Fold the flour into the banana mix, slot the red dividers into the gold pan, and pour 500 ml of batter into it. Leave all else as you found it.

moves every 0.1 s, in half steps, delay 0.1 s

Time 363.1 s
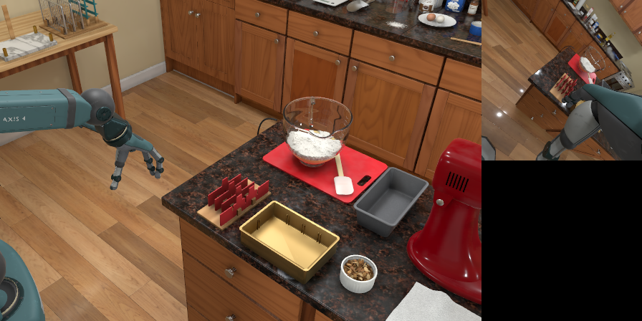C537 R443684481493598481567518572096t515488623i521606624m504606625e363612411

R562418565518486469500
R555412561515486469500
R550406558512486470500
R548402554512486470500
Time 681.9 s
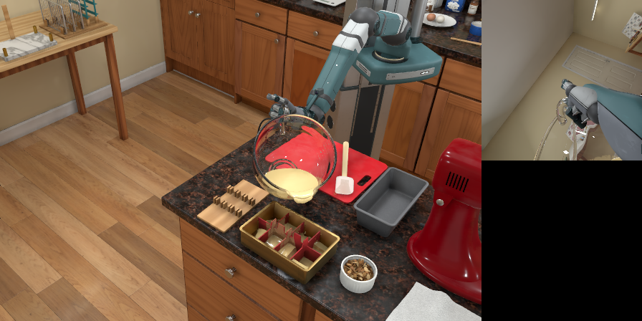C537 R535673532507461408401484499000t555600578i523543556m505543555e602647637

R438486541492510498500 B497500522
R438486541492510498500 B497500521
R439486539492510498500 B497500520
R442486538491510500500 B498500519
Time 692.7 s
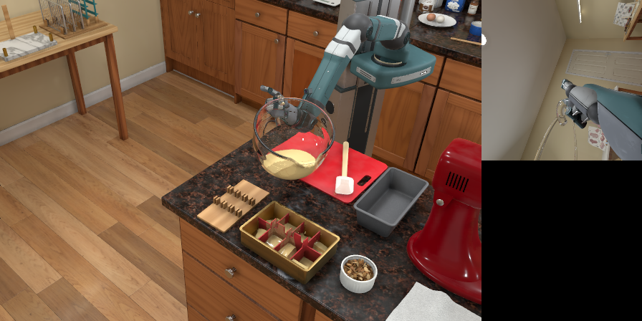C537 R534672555510435425401489496000t555600578i523543556m506543555e599652644

R523462573e513452537
R524462571486504497500e517454539
R523454573
R522456575
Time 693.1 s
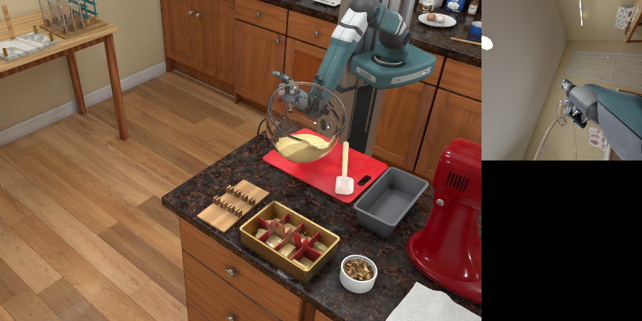C537 R543666567510435425401488497000t555600578i523543556m506543555e604639650

R522462575484504496500e513456537
R523464573
R523462573
R523456573484504496500e519456540
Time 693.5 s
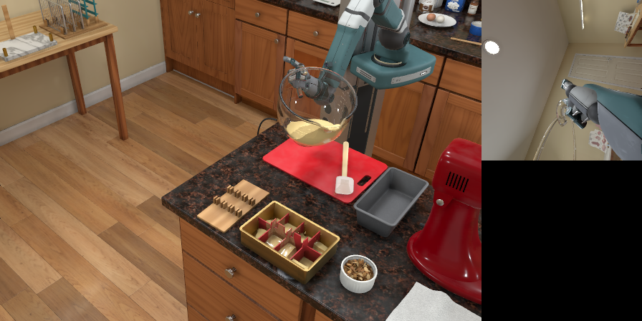C537 R552660580509435425401488498000t555600578i523543556m506543555e609626658

R522462572
R520466566486504497500
R517464560
R507472552484504496500e512480532
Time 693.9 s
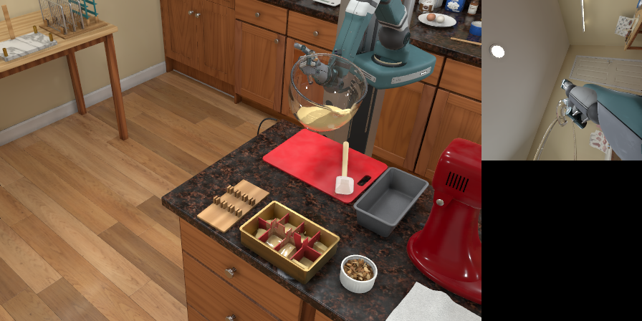C537 R559655590509435425401488499000t555600578i523543556m506543555e614619664

R502478545e511488529
R496480536e506492522
R491480529e498490512
Re493496508
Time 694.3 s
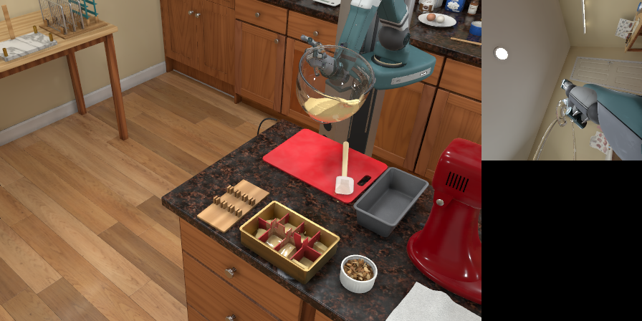C537 R564652596509435425401487499000t555600578i523543556m506543555e618616668

hold
hold
hold
hold
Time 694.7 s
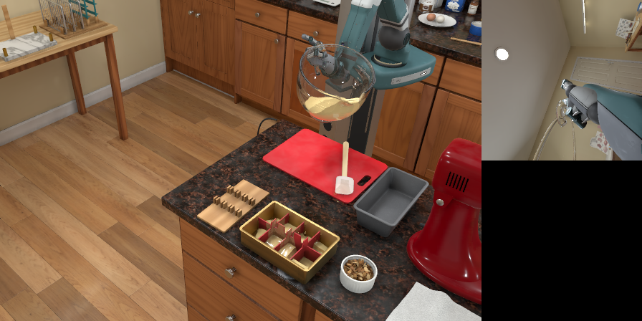C537 R564652597509435425401487499000t555600578i523543556m506543555e618615669

hold
hold
R483488518487504495500
hold
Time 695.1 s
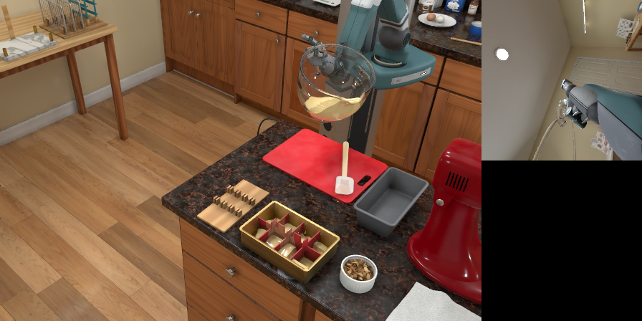C537 R564652597509434425401487499000t555600578i523543556m506543555e618615669

hold
R482494520
R482506520e497514510
R483522518e499530511
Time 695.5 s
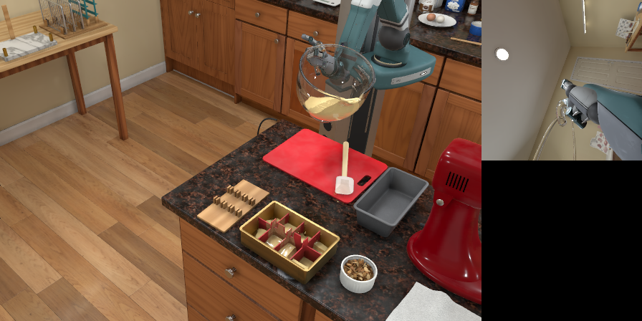C537 R564652597509435425401487499000t555600578i523543556m506543555e618616669

R484534516e497542510
R481544517e492548502
R481548517e488550500
R481542517e492548502
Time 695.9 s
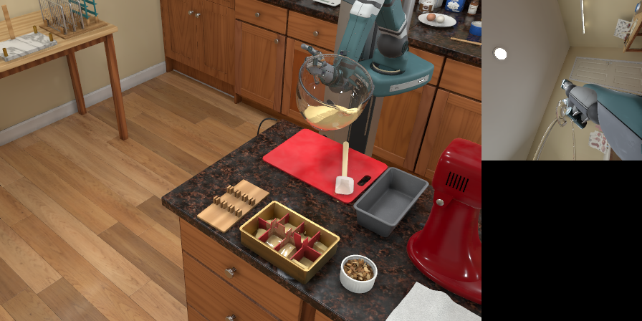C537 R564662597509435425401488499000t555600578i523543556m506543555e618625669

R483538518e493546505
R483534518e494544506
R481534517e495542509
R481534517e497542510
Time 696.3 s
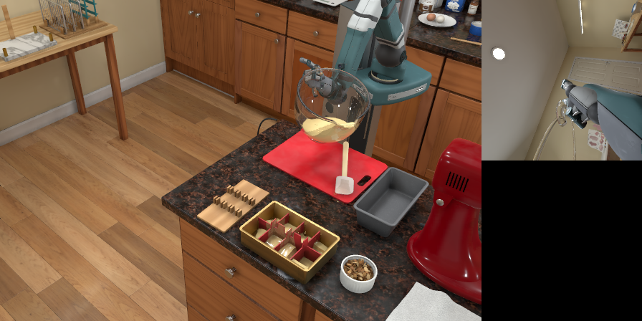C537 R564673597509435425401487499000t555600578i523543556m506543555e617635668

R483528518e499540511
R481518517e503532515
R481502517e493520508
hold
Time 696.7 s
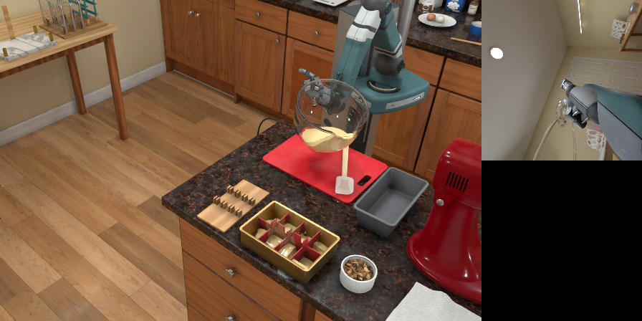C537 R564681597509435424401488499000t555600578i523543556m506543555e618645669

hold
hold
hold
hold
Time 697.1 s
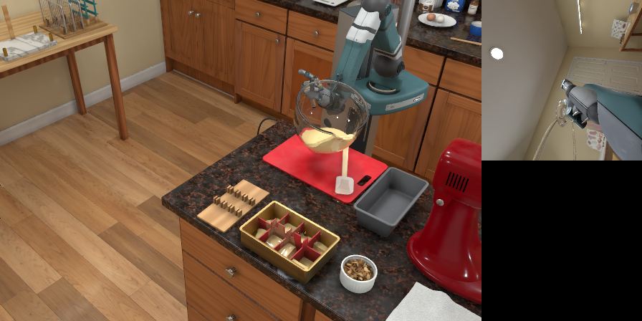C537 R564682597509435425401487499000t555600578i523543556m506543555e618645669

hold
hold
hold
hold
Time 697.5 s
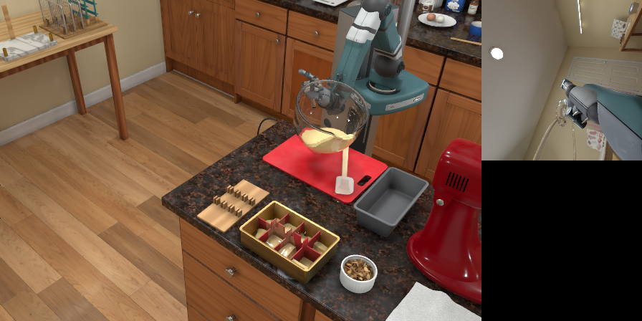C537 R564682597509435425401487499000t555600578i523543556m506543555e618645669

hold
hold
hold
hold
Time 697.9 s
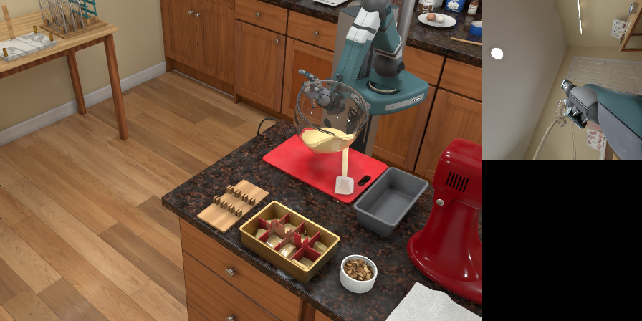C537 R564682597509435425401487499000t555600578i523543556m506543555e618645669

hold
hold
hold
hold
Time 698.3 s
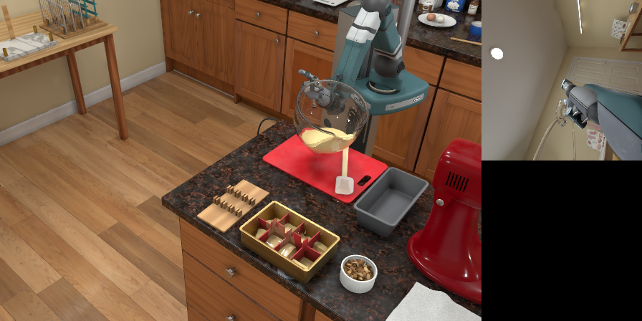C537 R564682597509435425401487499000t555600578i523543556m506543555e618645669

hold
hold
hold
hold
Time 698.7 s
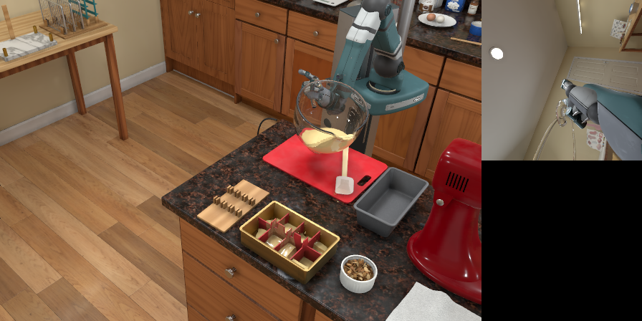C537 R564682597509435425401487499000t555600578i523543556m506543555e618645669

hold
R482492520
R479500520
R477510521485504494500
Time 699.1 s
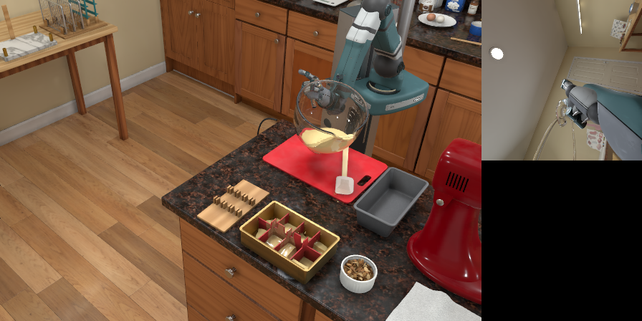C537 R564682597509435425401487499000t555600578i523543556m506543555e617646668

R476518523e471516486
R475526525e463516479
R474528526485506494500
R473528524e468526487
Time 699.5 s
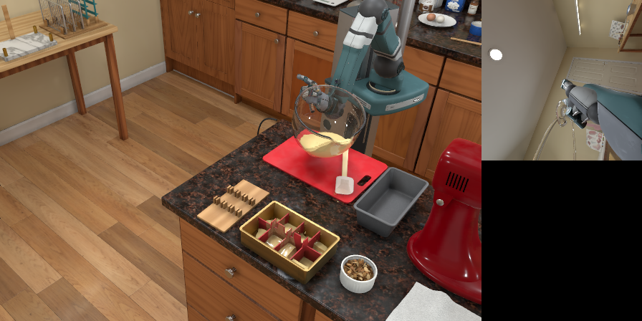C537 R563688598508434425401488500000t555600578i523543556m506543555e614649665

R476520523e470520488
R478512522
R479510520
R483504518e483510497
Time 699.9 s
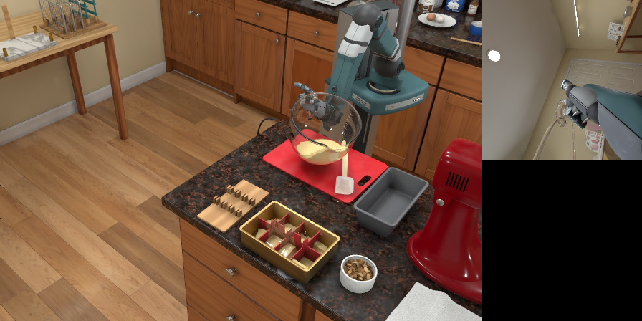C537 R562695599507434425401488501000t555600578i523543556m506543555e610654662

R482500520e480502498
R481502521490502490500
R481504521493502487500
R484504521497502485500
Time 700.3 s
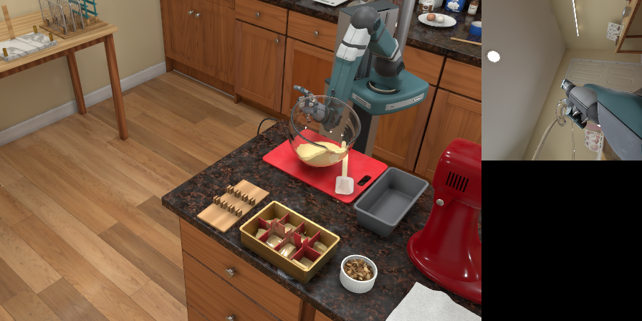C537 R561698600506434425400490500000t555600578i523543556m506543555e608654661

R487504518500504484500e506486522
R493504517504504484500
R497508514508506486500
R499508511509508491500e510480519
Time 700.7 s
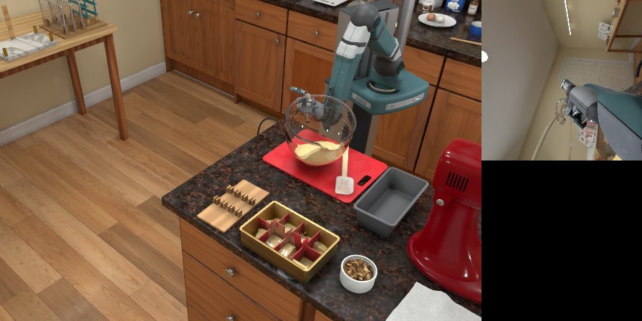C537 R559699603502435424400498500000t555600578i523543556m505543555e609653663

R501516507513510493500
R503516506516512495500
R504514505518512496500e511480518
R503518504521512496500
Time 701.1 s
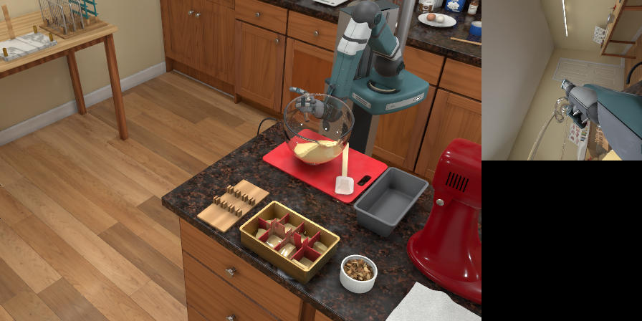C537 R558702605497442419400501504000t555600578i523543555m505544555e609651665

R504516505520510497500
R505514503518510496500e515482518
R505516503520510497500e518482521
R508514502520508497500
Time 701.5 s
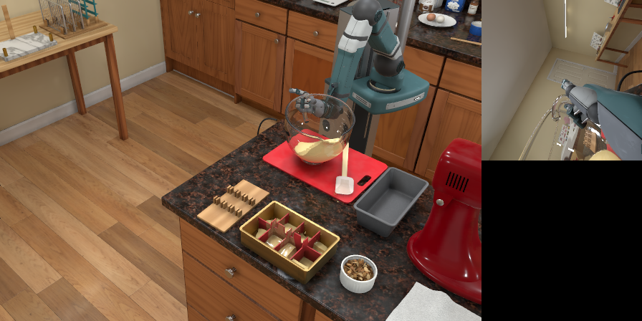C537 R558706606492451413400502508000t555600578i523544555m505544555e610649667

R504512500520508497500t501500500i500503500
R502516501520508497500t503499501e515482518
R503514502517508498500t505498501
R504510500513506501500t507497502
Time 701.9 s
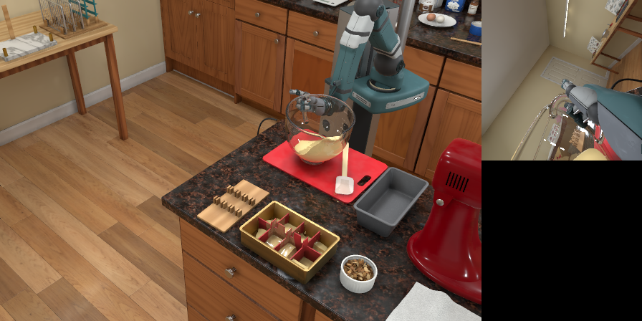C537 R558710607488464408401503512000t557599578i523545556m505544553e613646670

R501504498509504500500t507496502
hold
hold
R502500497
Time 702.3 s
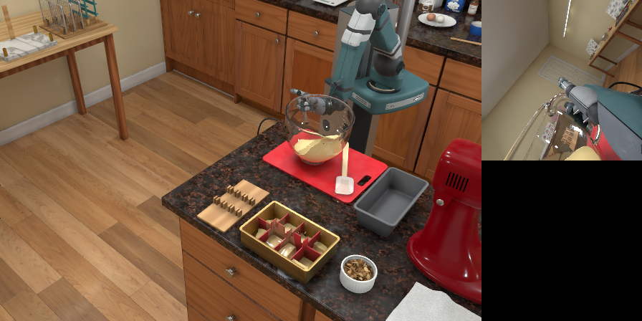C537 R558711608487468406401503513000t564596579i523545556m505544553e613646671

hold
hold
hold
hold
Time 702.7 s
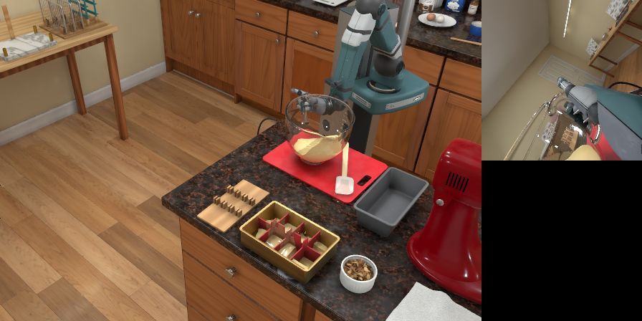C537 R558711608487468406401502513000t565595579i523545556m505544553e613646671

hold
hold
R500502500503504499500i500501496m500502497
R498512503517504503500i500499502m500499504
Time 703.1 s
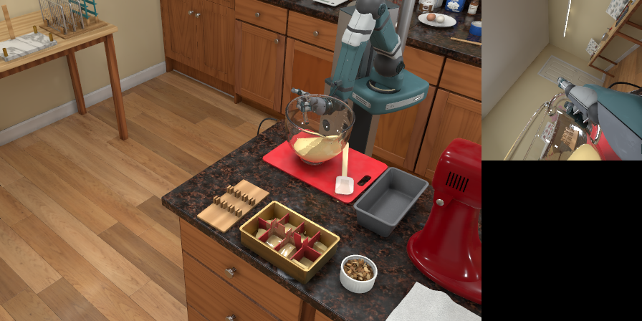C537 R558711608487468406401502513000t565595579i523545556m505544553e613646671

R499514506519506504500i499502524m500501528
R498510508515504502500i500523545m500522552
R496508507510504499500i501533543m499542553
R496508507510502499500i501532526m500540533
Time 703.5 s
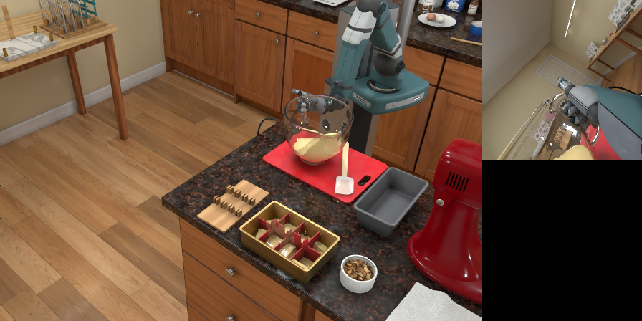C537 R558714609484478404401500516000t565595580i522551588m505548589e614644672

R498510508510502499500i501517508m500526510e509498512
R498510508508502498500i500509503m500513503
R497508510507502499500m500504501
R497506510507502499500m500501501
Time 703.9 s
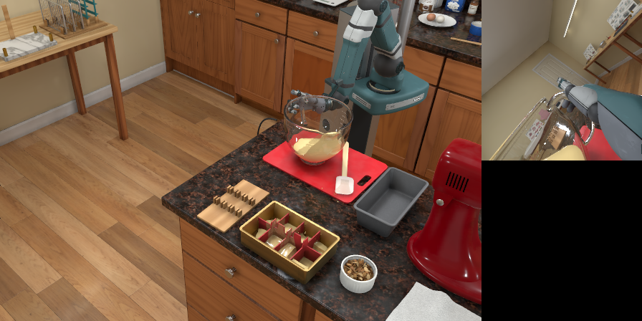C537 R557716610482484403402500518000t565595580i523577604m505583610e615643674

R498508508507502499500
R499506506505502498500
R498504503
hold
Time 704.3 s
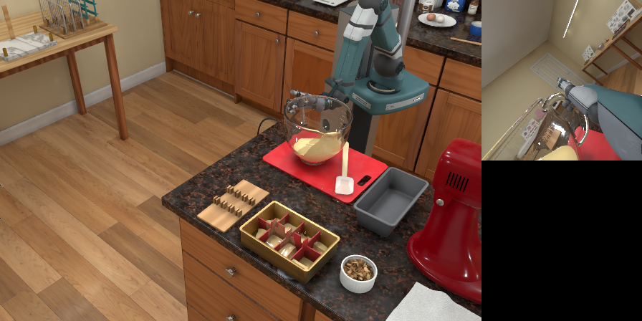C537 R557717612481488403402500519000t565595580i523580605m505585611e616643675

hold
hold
hold
hold
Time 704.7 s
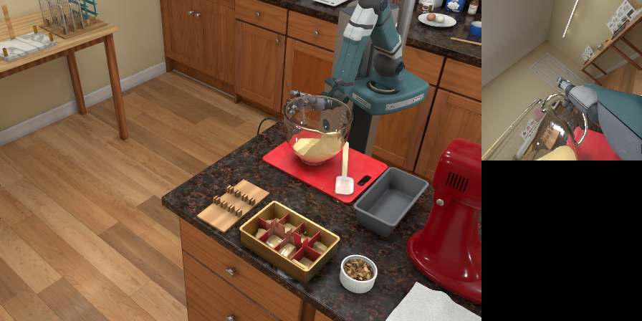C537 R557718612481489403402500520000t565595580i523580605m505585611e616643675

hold
hold
hold
hold
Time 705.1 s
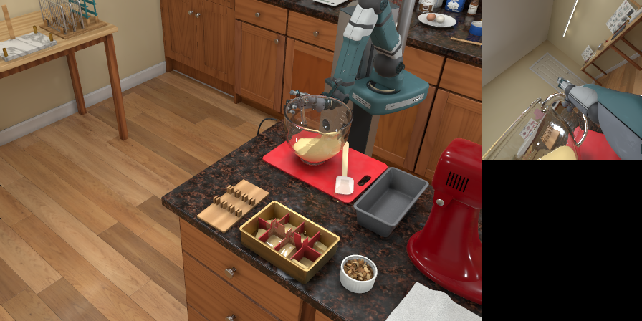C537 R557718612481489403402500520000t565595580i523580605m505585611e616643675

hold
hold
hold
R501502498
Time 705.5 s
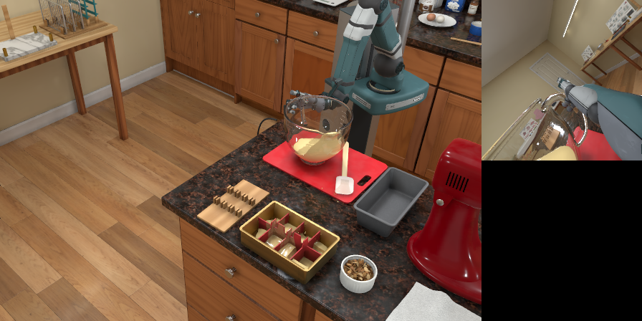C537 R557718612481489403402500520000t565595580i523580605m505585611e616643675

R502506497
hold
hold
hold
